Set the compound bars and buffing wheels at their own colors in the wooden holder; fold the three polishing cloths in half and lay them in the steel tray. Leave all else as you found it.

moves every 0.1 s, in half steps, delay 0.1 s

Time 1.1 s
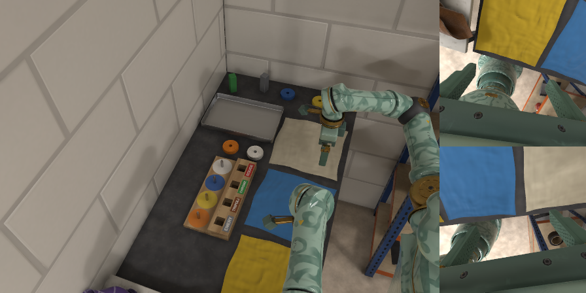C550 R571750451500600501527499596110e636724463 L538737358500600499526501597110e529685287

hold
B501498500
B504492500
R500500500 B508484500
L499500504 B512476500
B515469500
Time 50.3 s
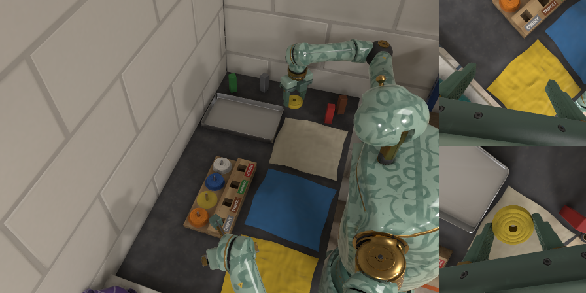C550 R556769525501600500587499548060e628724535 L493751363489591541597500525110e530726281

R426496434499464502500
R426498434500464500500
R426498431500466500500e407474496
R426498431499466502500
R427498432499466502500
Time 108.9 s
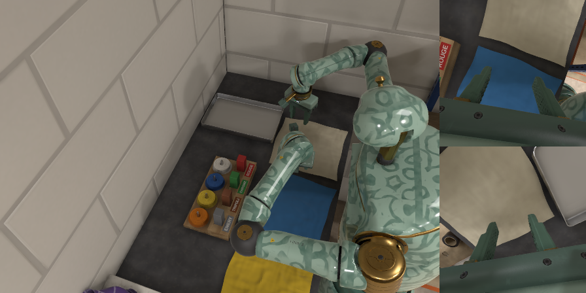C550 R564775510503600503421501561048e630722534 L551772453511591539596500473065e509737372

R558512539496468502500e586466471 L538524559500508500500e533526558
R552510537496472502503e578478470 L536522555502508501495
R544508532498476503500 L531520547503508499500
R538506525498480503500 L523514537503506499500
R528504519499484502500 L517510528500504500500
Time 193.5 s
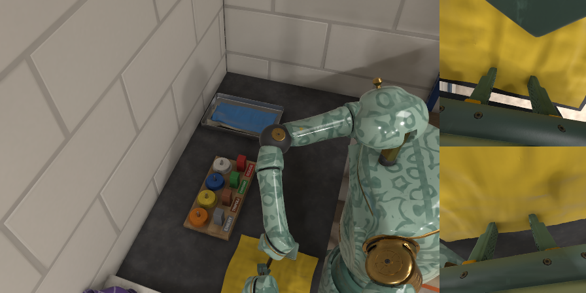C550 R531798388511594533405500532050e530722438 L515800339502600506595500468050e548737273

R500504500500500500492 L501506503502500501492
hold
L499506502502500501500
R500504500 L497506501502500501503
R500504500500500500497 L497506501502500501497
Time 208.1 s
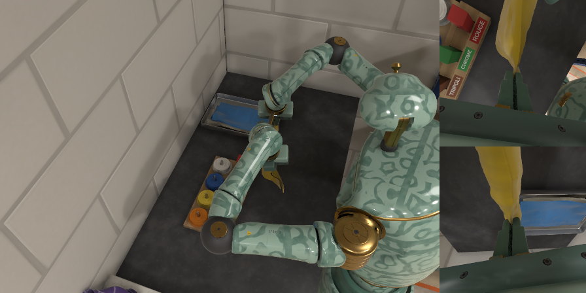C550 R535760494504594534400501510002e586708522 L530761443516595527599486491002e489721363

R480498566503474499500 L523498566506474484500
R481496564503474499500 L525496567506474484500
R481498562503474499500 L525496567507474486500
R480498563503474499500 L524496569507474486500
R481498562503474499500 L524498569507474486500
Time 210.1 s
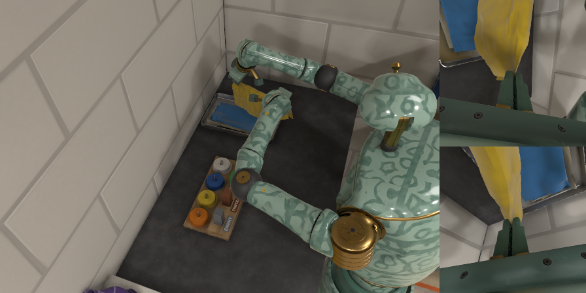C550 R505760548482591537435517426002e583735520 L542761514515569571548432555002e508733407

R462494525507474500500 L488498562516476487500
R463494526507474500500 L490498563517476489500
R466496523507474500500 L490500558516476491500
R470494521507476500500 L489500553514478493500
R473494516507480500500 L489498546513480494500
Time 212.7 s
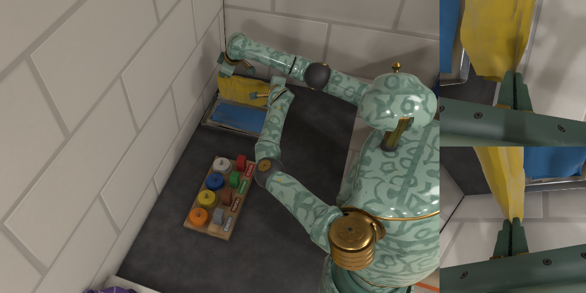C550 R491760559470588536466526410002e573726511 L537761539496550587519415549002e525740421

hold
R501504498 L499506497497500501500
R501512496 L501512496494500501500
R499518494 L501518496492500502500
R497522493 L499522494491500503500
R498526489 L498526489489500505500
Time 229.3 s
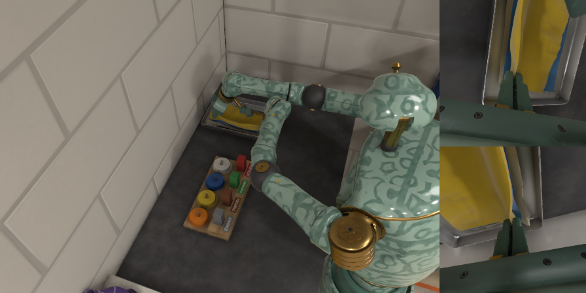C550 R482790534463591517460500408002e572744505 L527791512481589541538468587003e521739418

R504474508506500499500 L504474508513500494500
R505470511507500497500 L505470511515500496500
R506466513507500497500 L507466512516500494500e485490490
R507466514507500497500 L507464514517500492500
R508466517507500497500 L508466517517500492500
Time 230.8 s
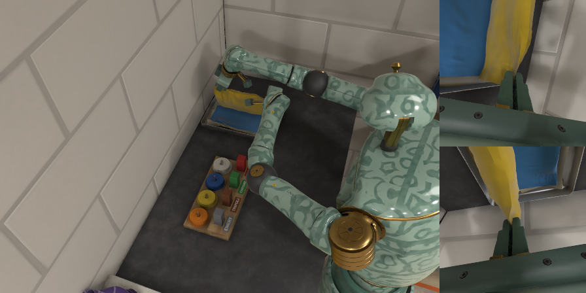C550 R488769551469590529461516409002e572732509 L533770529496565576528428564003e520740417

R513488535507500497500 L516488534512500496500
R512490529506500499500 L513490528512500496500
R509490523 L510492521
R506494516503500499500 L507492514506500499500
R503496507 L504494508
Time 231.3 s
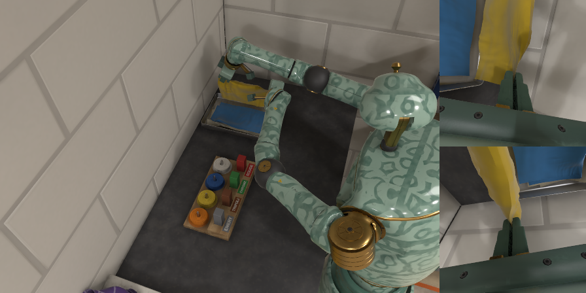C550 R491766560470590533461520410002e572728510 L536767538499558582525421556003e526740421

hold
hold
hold
hold
hold
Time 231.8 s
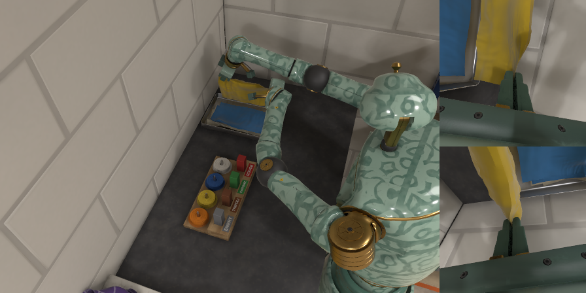C550 R492766561470589534461521410002e572728510 L537766539499557582524420555003e527740422

R501506498 L501506498501500498500
R501514498503500499500 L501514498
R501520498504500498500 L498522499
R499524497504500498500 L499526497503500499500e496510495
R497526491506500499500 L498526492e489514491
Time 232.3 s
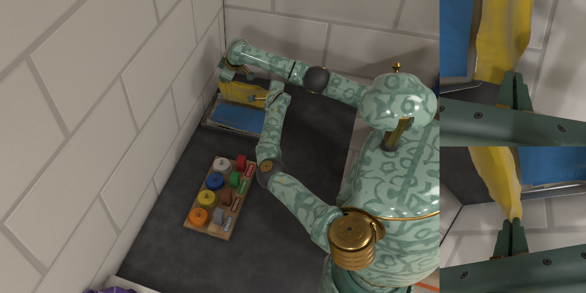C550 R492769561471589535461523411002e572730510 L537770539499556583524420555003e527742421

R495524482507500497500 L495524482
R494522477508500496500 L491520474
R489516469509500497500 L490516472497500501500
R491518467509500497500 L489516469
R491520470511500495500 L489518469497500501500
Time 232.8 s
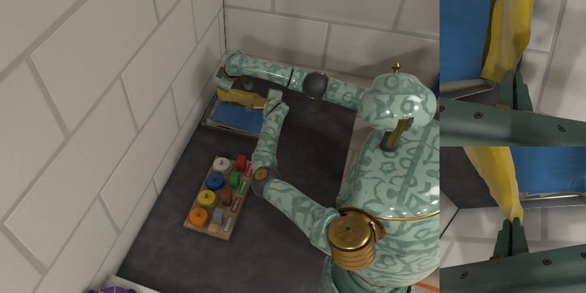C550 R490776555474587542462530413002e572736509 L535776533499556583524420555003e521747416

R491520470511500495500 L488522471
R489520469509500497500 L490522472499500502500
R490522472509500497500 L490522472
R492522473511500495500 L490522472
R491522470511500495500 L492522473
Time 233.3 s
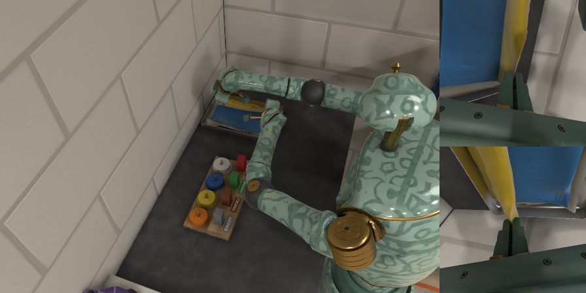C550 R487782547477584550463540416002e569741504 L532782525499557582524421556003e516753409

R492522473511500495500 L491522474e484508477
R492524473511500495500 L491524474499500502500e486508478
R492524476513500494500 L492522476
R492524476513500494500 L491524477
R491522477511500495500 L492522480
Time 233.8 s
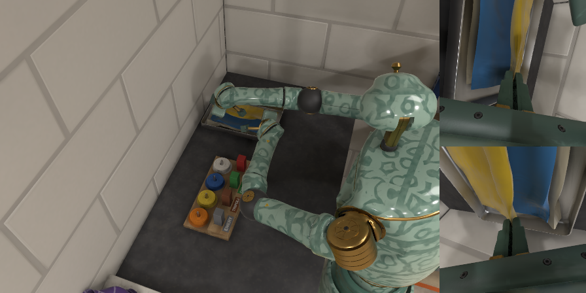C550 R484788540481579558465550421002e566743496 L529789518498558582525421556003e513756403

R493518481508500496500 L493518481
R496514485507500497500 L496514485
R498510489506500499500 L496512488
R498506492506500499500 L498508492
R499502494
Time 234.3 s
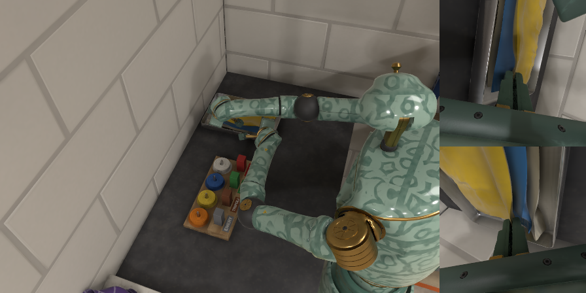C550 R483793536484575564467556424002e563744490 L527794514498558582525421556003e512759399

hold
hold
R501498498500500500514 L501496498500500500513
hold
L500496500
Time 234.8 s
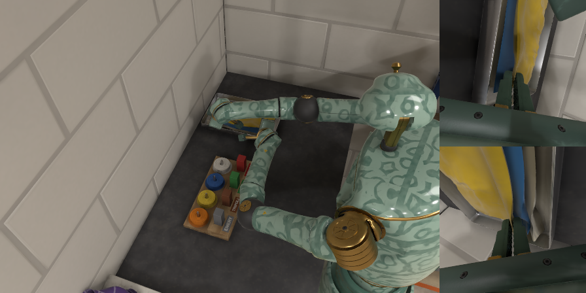C550 R482793536484575564467557425016e562744490 L527794514498558582525421556015e512759399

hold
hold
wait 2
R502490494 L501492491
R503480488 L501486484
R508472481 L502480479
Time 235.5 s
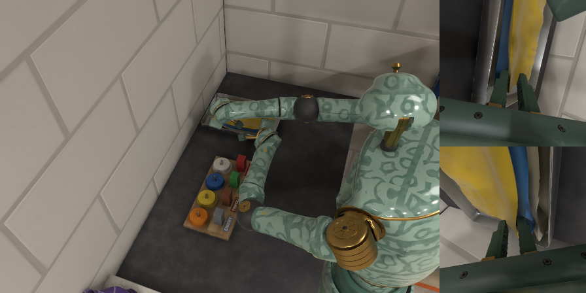C550 R482792535484575564467557425016e563744490 L527792513498558582525421556016e511759398

R509468479500500500505 L503476478500500500504
R508464481494498501500e513498528 L504472476497500501500
R508466481489498505508e514496529 L504468479493500503507
R507466486486498507500e517498528 L507468486489498505500
R507468490483498508506 L512468493487498506508
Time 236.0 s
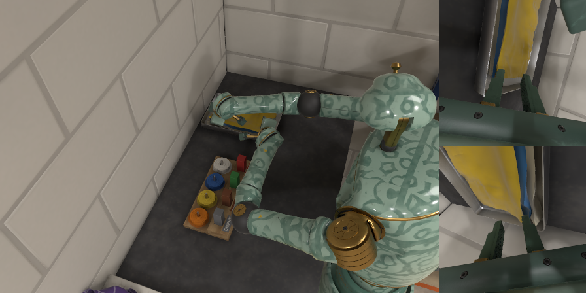C550 R484782529480578559466551421029e567744499 L528784507497561579526424560026e507755395

R506470492483498508500 L512470496485498504500
R506470492483496508508 L509466497484498506507
R505470489482496509500 L512466496486498507500
R507470490482498509506 L511468495486496507507e501456524
R506472492483498508500 L508476496488498504500
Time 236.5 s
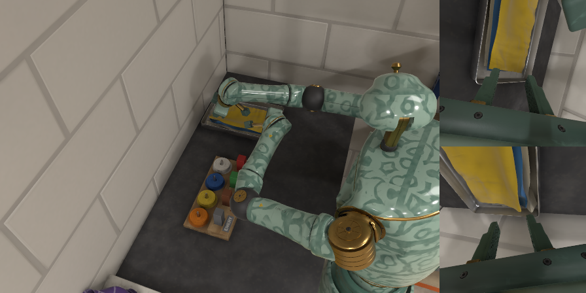C550 R485775527473585546465536413049e570744504 L531777506492570571528433569048e507747400

R503474492487498506500 L504488498
R502484494492498504500
hold
hold
hold
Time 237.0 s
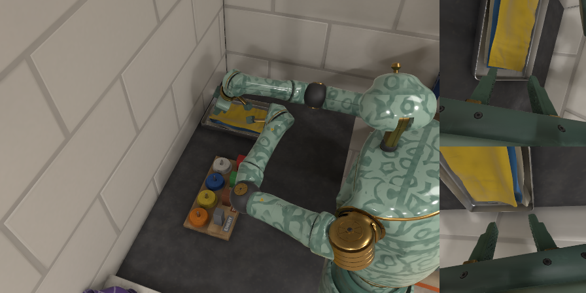C550 R486771526468587538465527410049e572744507 L531774506491573568528437572048e507743403

R504488501500500500506 L504490486500500500506
R512476501500500500507 L506482473
R518468502 L508474459
R522466503500502500506 L509468451499500502506
R529464503497506501500 L505466441494500501500
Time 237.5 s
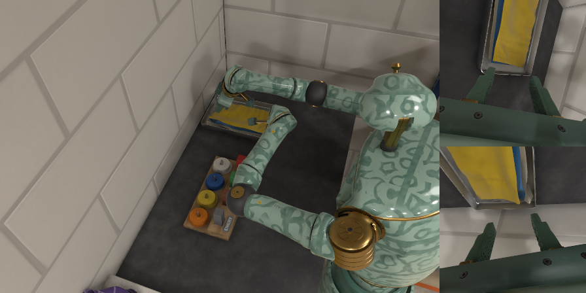C550 R489766526468587538465527410062e574743509 L533769498490573568529437572060e503740398

R538466501493510500510 L502468432487500501510
R543472500491514499500 L498472427479502503500
R546478499490516501510 L492474425473502504511
R548482496488516499500 L490476424471502504500
R550482497488518499510 L490478421471502504510
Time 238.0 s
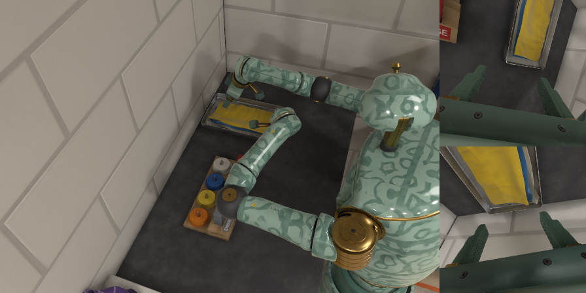C550 R500758526472589535454519413082e579743514 L531762479489584554531452582081e497728391

R550482497488518499500 L490478421471502504500
R548482496488518499509e533476534 L490476424471502504509
R547482498488516499500e537462539 L491476427471502504500
R544484498489514498506e536458536 L490478431473502504506
R537488498491514499500e530468527 L493482442476502503500
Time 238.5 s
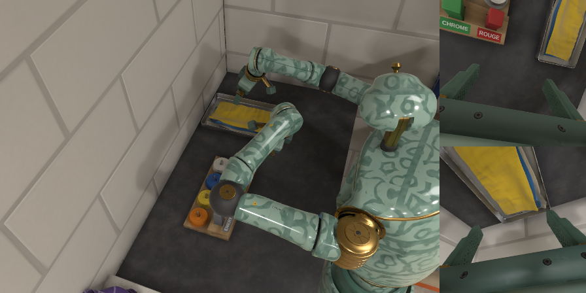C550 R512754526476592531442511420107e586739521 L529756460487593534534472590106e495715384

R530488498493512500503 L493486452482502502503
R523490498493508500500 L496488463484500502500
R518494498496506499500 L497490472489500502500
R509496497 L498494484
hold
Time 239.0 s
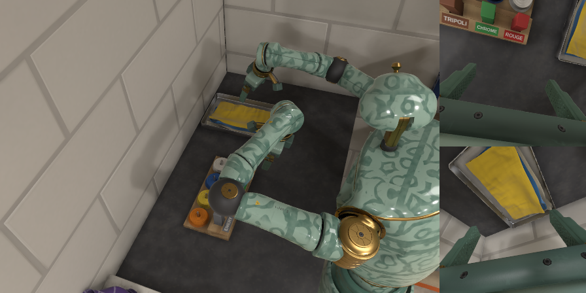C550 R518752526478594528435507424110e592733526 L528753450485597521535485593109e495705380

R500498500498500499500 L500498500498500499500
L502498501
hold
R501500498
hold
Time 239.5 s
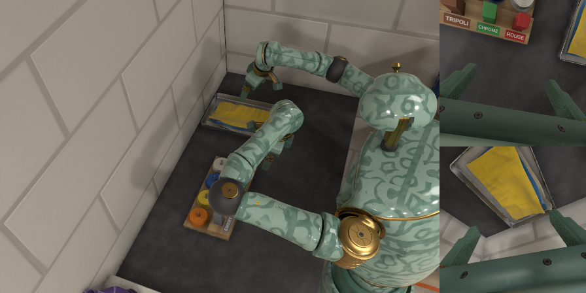C550 R518751526479594527435507424110e592732526 L528753450486597520535486593109e495705380

hold
hold
hold
hold
hold
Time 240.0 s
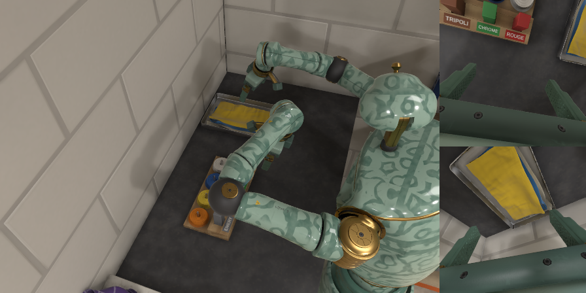C550 R518752526479594527435507424110e592733526 L528753450485597520535486593109e495705380

done
